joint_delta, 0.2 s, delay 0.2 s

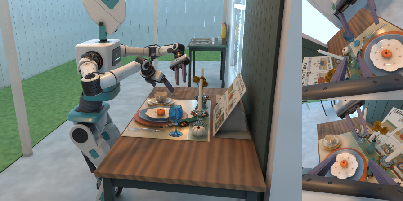R joints 66 70 -60 127 -82 52 -4, 437 -124 226, 33 68 -66, 85 -52 -12, 118. L joints 81 33 -73 88 108 -60 106, 535 -25 235, 9 -75 -66, -82 32 -47, 38. Torso joints 330. Base. Camera 611 -1765 679, -14 94 -31, 99 14 -3

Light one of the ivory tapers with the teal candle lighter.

R440543539498681473247500 L489468421534315565517500 B500500500
